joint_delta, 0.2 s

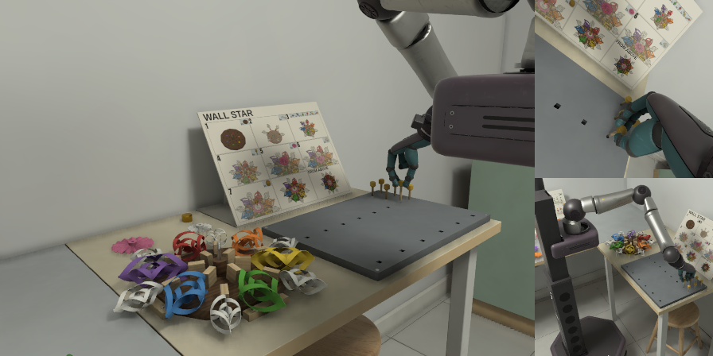R joints 18 83 -50 81 -62 -61 65, 504 -372 56, 0 0 -100, 100 0 0, 8, tips 15 36 124, 23 59 125, 6 60 125, -10 40 60, -21 40 55. Torso joints 836. Base. Camera -92 581 339, 74 -62 -24, -65 -76 -3

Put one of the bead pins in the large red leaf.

R459436471561469486528492t501509497i499496499m500496498r500501497l500501498 B500500500
